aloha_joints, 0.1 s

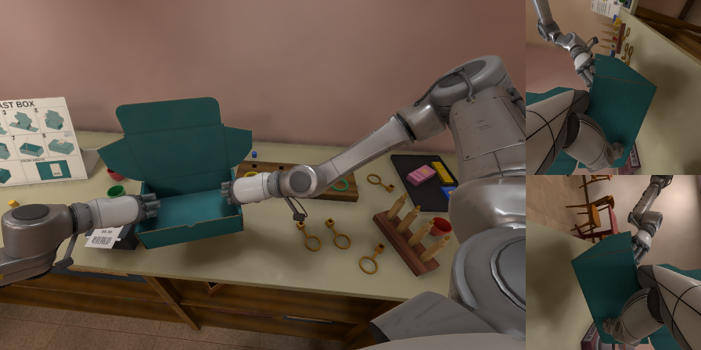R joints 73 66 -113 116 -55 -24 86, 560 -124 142, 69 12 -71, 2 98 19, 4, tips 17 42 133, 25 62 135, 6 63 136, -11 64 131. L joints 56 66 -88 109 -18 4 34, 598 118 146, 64 -27 -72, 25 96 -15, 4, tips 17 -42 132, 24 -62 134, 6 -63 134, -11 -64 131. Torso joints 774. Base. Head -22 46. Camera 130 -31 674, 64 -26 -72, -37 -93 0
[0.983, 1.144, -1.533, 1.901, -0.315, 0.076, 0.591, 0.04, 0.017, -0.042, 0.132, 0.024, -0.062, 0.134, 0.006, -0.063, 0.134, -0.011, -0.064, 0.131, 1.276, 1.153, -1.971, 2.024, -0.966, -0.416, 1.503, 0.04, 0.017, 0.042, 0.133, 0.025, 0.062, 0.135, 0.006, 0.063, 0.136, -0.011, 0.064, 0.131, 0.774, 0.000, 0.000, 0.000, -0.384, 0.802]

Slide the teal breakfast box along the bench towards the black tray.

[0.976, 1.145, -1.526, 1.900, -0.313, 0.078, 0.590, 0.00, 0.019, -0.065, 0.122, 0.022, -0.049, 0.129, 0.006, -0.058, 0.132, -0.011, -0.059, 0.130, 1.274, 1.153, -1.970, 2.023, -0.969, -0.417, 1.504, 0.00, 0.020, 0.060, 0.126, 0.023, 0.051, 0.131, 0.006, 0.057, 0.133, -0.011, 0.062, 0.130, 0.774, -0.010, -0.024, 0.003, -0.384, 0.802]
